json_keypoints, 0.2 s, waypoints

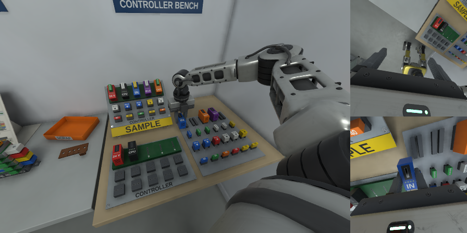R 477 -347 82, 0 -1 -100, -31 -95 1, 31. L 364 174 472, 0 0 -100, 0 -100 0, 110. Base. Head -36 38. Camera 110 -50 476, 64 -46 -62, -58 -81 0
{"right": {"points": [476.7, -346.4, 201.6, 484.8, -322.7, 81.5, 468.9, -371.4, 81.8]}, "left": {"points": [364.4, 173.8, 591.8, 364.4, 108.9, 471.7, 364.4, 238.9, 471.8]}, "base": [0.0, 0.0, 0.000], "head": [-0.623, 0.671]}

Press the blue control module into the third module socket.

{"right": {"points": [470.5, -296.7, 201.7, 473.4, -287.4, 81.7, 467.2, -306.4, 81.8]}, "left": {"points": [364.4, 173.9, 591.7, 364.4, 109.0, 471.7, 364.4, 239.0, 471.7]}, "base": [-0.2, 0.0, 0.000]}
